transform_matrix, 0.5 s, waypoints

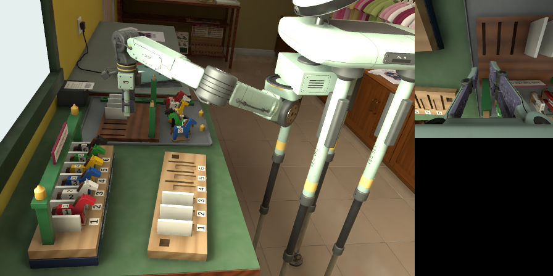R 754 -101 966, 0 1 -100, -12 -99 -1, 23. Base. Camera 756 1027 1524, -23 -83 -50, -97 20 10
matrix: 0.993 -0.120 -0.004 0.754 -0.120 -0.993 0.006 -0.101 -0.004 -0.006 -1.000 0.966; gripper: 0.023
base: 0.000 0.000 0.000

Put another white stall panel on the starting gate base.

matrix: 0.995 -0.098 0.004 0.798 -0.098 -0.995 -0.003 -0.239 0.005 0.002 -1.000 0.933
